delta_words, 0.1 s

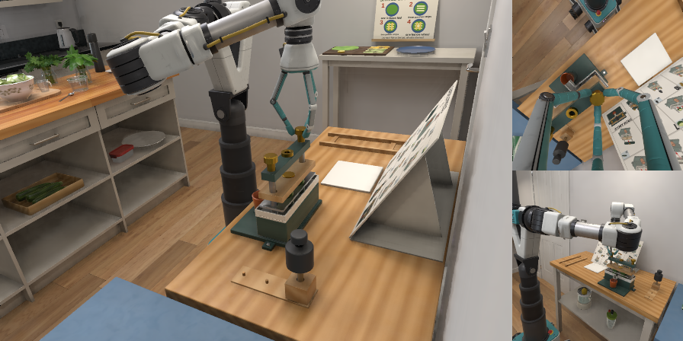R 83 331 863, 0 100 -1, 99 0 -16, 27, tips 0 -21 200, 17 10 200, -17 10 200. Base. Camera 539, -3 44 89, 100 8 0

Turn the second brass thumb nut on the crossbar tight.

R right 0 cw 4 close 15t500501499i496498500m503498499 B500500500
